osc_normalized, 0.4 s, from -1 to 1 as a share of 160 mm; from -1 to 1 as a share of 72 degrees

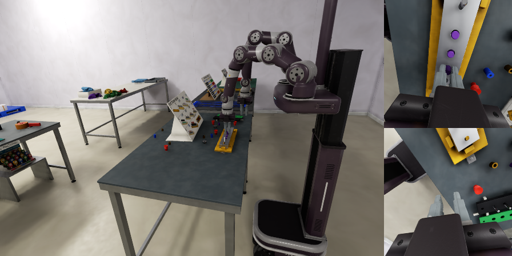R 327 -193 122, 0 0 -100, 94 -34 0, 25. L 422 -4 58, 0 0 -100, 100 0 0, 12. Base. Camera 244 1209 569, 31 -88 -36, -95 -30 -7

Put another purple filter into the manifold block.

[0.000, 0.000, 0.000, 0.000, 0.000, 0.000, 0.46, 0.000, 0.002, -0.055, 0.000, 0.000, 0.000, 1.00, 0.000, 0.000, 0.000]
